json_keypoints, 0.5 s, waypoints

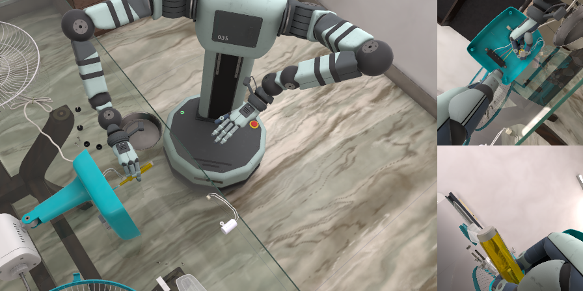R 576 -219 60, 56 38 -74, 61 41 68, 0, tips 14 36 103, 15 42 104, 5 39 52, -9 36 47. L 386 35 101, 23 -18 -96, -74 60 -29, 24, tips 47 -87 62, 23 -122 80, 4 -124 91, -15 -121 82. Camera 1059 -27 1133, -51 3 -86, -13 99 11
{"right": {"points": [509.5, -265.4, 148.1, 570.3, -223.6, 52.9, 582.6, -215.4, 66.4], "thumb": [13.9, 35.5, 102.6], "index": [14.8, 42.1, 103.7], "middle": [5.4, 38.9, 51.7], "ring": [-8.7, 35.8, 47.0]}, "left": {"points": [358.9, 56.5, 216.0, 370.1, 47.8, 94.9, 402.3, 21.4, 107.6], "thumb": [46.9, -87.0, 62.1], "index": [22.7, -121.9, 80.0], "middle": [3.8, -124.3, 91.1], "ring": [-14.9, -121.3, 82.1]}}

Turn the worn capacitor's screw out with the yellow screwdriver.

{"right": {"points": [533.3, -248.2, 165.3, 569.1, -227.9, 52.1, 583.6, -217.0, 60.4], "thumb": [17.3, 63.7, 86.5], "index": [19.5, 16.1, 86.6], "middle": [5.4, 37.8, 52.3], "ring": [-8.6, 35.8, 46.9]}, "left": {"points": [359.2, 56.3, 215.9, 370.0, 47.9, 94.7, 403.0, 20.9, 107.7], "thumb": [47.0, -86.9, 62.7], "index": [22.7, -122.1, 80.0], "middle": [3.8, -128.8, 85.6], "ring": [-14.9, -121.4, 82.1]}}
